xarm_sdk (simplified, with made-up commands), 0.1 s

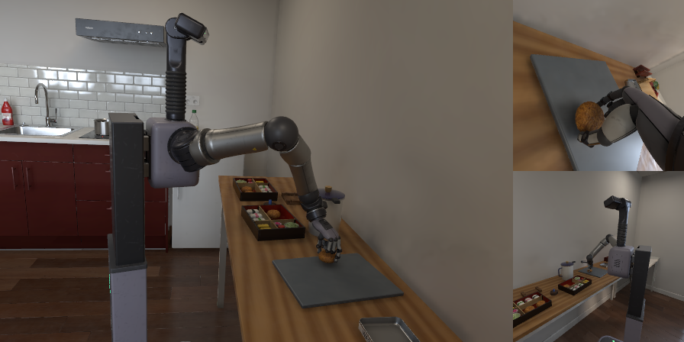R 466 -339 39, 0 0 -100, 27 -96 0, 35, tips 12 6 104, 13 72 105, 5 37 58, -8 34 52. Base. Camera -185 -1180 557, 40 88 -25, 91 -40 7
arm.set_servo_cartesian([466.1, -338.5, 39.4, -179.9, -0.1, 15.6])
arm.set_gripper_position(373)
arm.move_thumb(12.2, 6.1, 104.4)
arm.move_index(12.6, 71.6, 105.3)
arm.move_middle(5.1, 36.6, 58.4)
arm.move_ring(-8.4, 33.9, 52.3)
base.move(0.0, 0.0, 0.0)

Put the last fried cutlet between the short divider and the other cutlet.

arm.set_servo_cartesian([465.7, -334.2, 75.0, -179.9, -0.1, 16.2])
arm.set_gripper_position(219)
arm.move_thumb(12.3, 9.0, 104.5)
arm.move_index(12.8, 68.7, 105.3)
arm.move_middle(5.0, 36.6, 58.8)
arm.move_ring(-8.4, 33.9, 52.2)
base.move(-0.1, 0.2, 0.0)
